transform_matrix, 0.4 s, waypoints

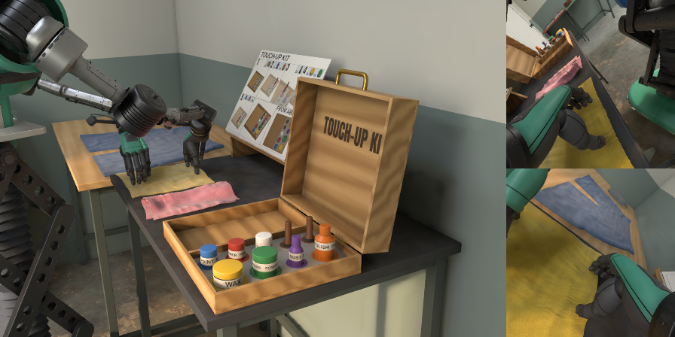R 538 -99 25, 0 0 -100, 43 90 0, 72, tips 15 3 124, 21 91 125, 4 91 125, -13 91 122, -27 92 108. L 361 -18 25, 0 0 -100, 39 92 0, 72, tips 15 -3 124, 21 -90 126, 4 -90 125, -13 -90 122, -27 -91 109. Base. Camera -451 -1261 509, 70 64 -31, 66 -75 -3
right matrix: -0.902 0.432 0.002 0.538 0.432 0.902 -0.001 -0.099 -0.002 -0.001 -1.000 0.025; gripper: 0.072; thumb: 0.015 0.003 0.124; index: 0.021 0.091 0.125; middle: 0.004 0.091 0.125; ring: -0.013 0.091 0.122; little: -0.027 0.092 0.108
left matrix: -0.920 0.392 -0.002 0.361 0.392 0.920 -0.002 -0.018 0.001 -0.002 -1.000 0.025; gripper: 0.072; thumb: 0.015 -0.003 0.124; index: 0.021 -0.090 0.126; middle: 0.004 -0.090 0.125; ring: -0.013 -0.090 0.122; little: -0.027 -0.091 0.109
base: 0.000 0.000 0.000

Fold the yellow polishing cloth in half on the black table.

right matrix: -0.902 0.431 0.002 0.538 0.431 0.902 -0.001 -0.099 -0.002 0.000 -1.000 0.025; gripper: 0.073; thumb: 0.015 0.004 0.124; middle: 0.004 0.091 0.124; little: -0.027 0.093 0.108
left matrix: -0.920 0.392 -0.002 0.359 0.392 0.920 -0.002 -0.021 0.001 -0.002 -1.000 0.025; little: -0.028 -0.093 0.108
